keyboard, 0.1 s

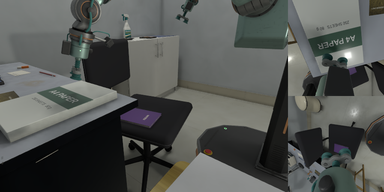R 215 -25 1072, -43 90 5, 90 43 -11, 40. L -215 133 512, -30 95 -6, -37 -6 93, 40. Camera 926, -1 37 93, 100 3 0

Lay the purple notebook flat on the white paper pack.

L> d18 f3 w15 k1 e2 j1
